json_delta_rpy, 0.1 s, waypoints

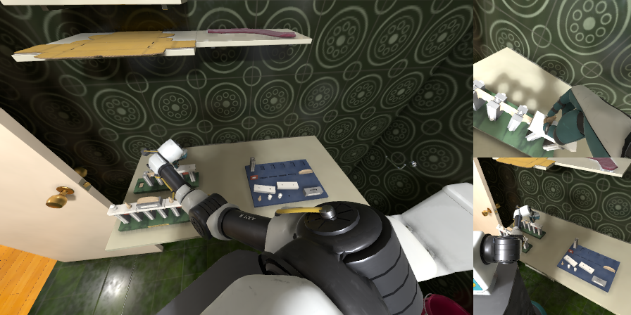R 670 -142 155, 7 12 -99, 87 -50 0, 4, tips 15 33 124, 16 59 125, 6 45 63, -10 43 56, -22 42 51. Base. Head -38 46. Camera 56 -52 764, 55 -43 -72, -62 -79 0

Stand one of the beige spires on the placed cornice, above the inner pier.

{"arm": {"position": {"x": -0.6, "y": 0.4, "z": -5.6}, "rotation": {"roll": -0.1, "pitch": 0.0, "yaw": -0.7}, "grip": 0.01, "thumb": {"thumb_x": 1.2, "thumb_y": 11.4, "thumb_z": -3.3}, "index": {"index_x": 1.6, "index_y": -10.0, "index_z": -3.3}, "middle": {"middle_x": -0.1, "middle_y": -1.0, "middle_z": 1.2}, "ring": {"ring_x": -0.1, "ring_y": 0.3, "ring_z": -0.3}, "little": {"little_x": 0.7, "little_y": -0.8, "little_z": -0.1}}, "base": {"forward": 0.1, "left": 0.2, "turn_left": 0.0}, "head": {"pan": 0.5, "tilt": 0.0}}
